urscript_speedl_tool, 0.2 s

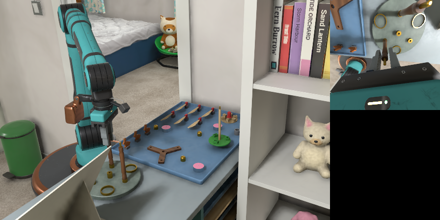R -225 585 1055, -1 100 1, -27 0 -96, 23. Camera 1494, -2 42 91, 100 6 0

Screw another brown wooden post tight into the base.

speedl(in_tool([0.002, 0.001, 0.003, -0.04, 0.02, -2.10]), a=5)
rq_move(202)
